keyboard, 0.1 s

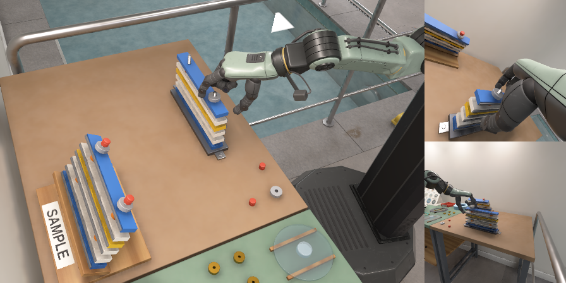R 81 666 715, -34 94 6, -93 -34 15, 50, tips 19 9 149, 19 104 150, 8 52 89, -14 49 79. Base. Camera 812, 7 75 66, 100 -9 0

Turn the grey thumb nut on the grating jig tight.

> d5 s1
